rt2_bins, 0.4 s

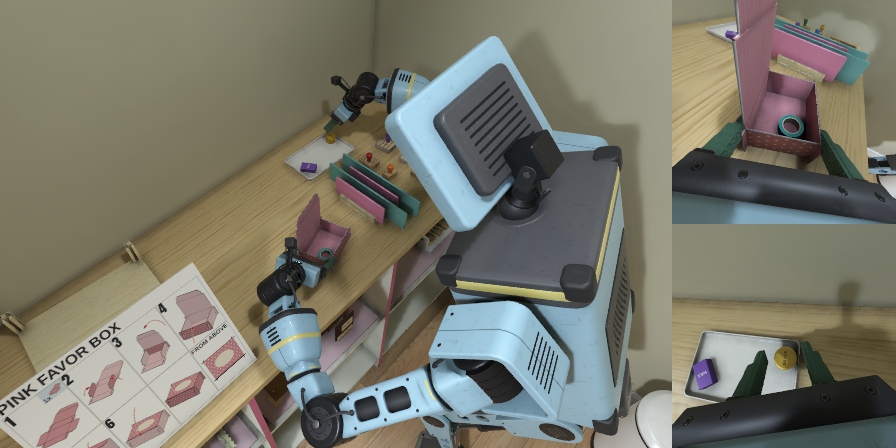R 746 -433 897, 57 3 -82, 4 -100 0, 47. L 537 43 864, 4 -87 -50, -100 -5 1, 92. Base. Camera 144 628 1867, 31 -55 -78, -88 -47 -1

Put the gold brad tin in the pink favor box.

0 128 128 121 128 128 128 124 128 128 128 128 128 128 64 128 128 128
